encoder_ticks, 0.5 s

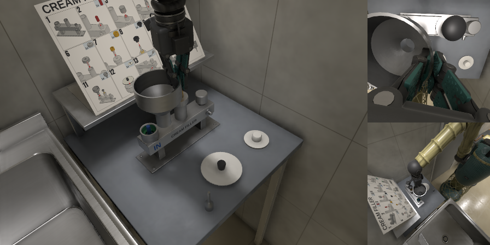R joints 156 -1 -9 97 4 -60 11, 739 -300 286, -1 0 -100, -37 -93 1, 8. Torso joints 540. Camera 341 87 666, 51 -51 -69, -75 -66 -7
3822,2042,1945,3149,2098,1366,2175,8,540

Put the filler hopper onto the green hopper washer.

3774,2035,1960,3080,2109,1349,2192,0,540
